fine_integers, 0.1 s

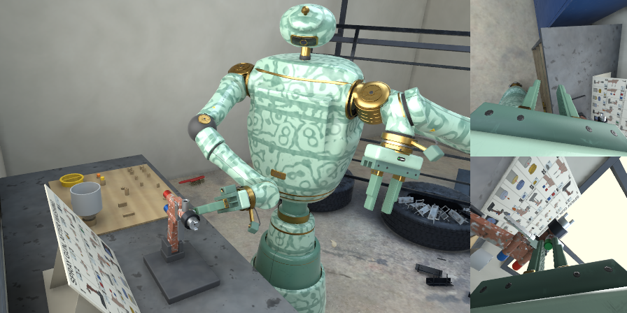R 538 4 216, 94 -35 -1, 30 79 53, 16. L 415 404 332, 34 0 -94, 72 -64 26, 34. Base. Camera 1148 578 708, -74 -56 -37, -62 78 4
53776,354,21559,6973,14160,1576,1552,41453,40365,33216,26782,12538,4650,3386,0,0,0

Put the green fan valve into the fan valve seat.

54224,242,21581,6560,14248,1324,44,41564,40339,33155,26788,12542,4631,3386,-3,-23,6
